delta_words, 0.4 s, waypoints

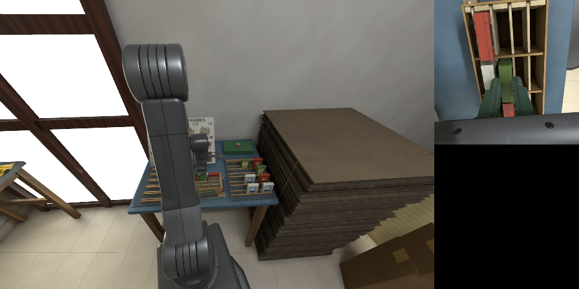R -75 611 487, 0 100 0, 8 0 -100, 15. Base. Camera 1530, 0 63 77, 100 0 0

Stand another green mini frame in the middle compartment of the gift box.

R right 0 open 14
